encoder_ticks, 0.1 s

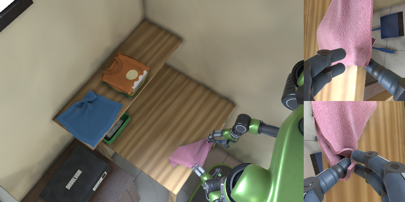R joints -12 -39 116 17 -71 -8, 297 -111 855, 67 38 -64, 69 0 72, 0, tips 0 -11 147, 12 5 147, -12 5 149. L joints -47 -38 110 5 -55 31, 272 68 826, 72 -32 -61, -64 0 -77, 23, tips 0 20 146, 12 -20 146, -12 -20 146. Torso joints 735. Base. Camera 183 499 2493, 28 -34 -90, -81 -58 -4
1911,1607,3369,2239,1244,1958,0,0,-11,147,12,5,147,-12,5,149,1516,1612,3299,2102,1417,2403,23,0,20,146,12,-20,146,-12,-20,146,735,0,0,2048

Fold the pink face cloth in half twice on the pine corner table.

1911,1607,3369,2239,1244,1958,0,0,6,139,12,-6,142,-12,-10,142,1506,1612,3293,2099,1424,2414,16,0,15,146,12,-16,146,-12,-15,146,735,0,0,2048
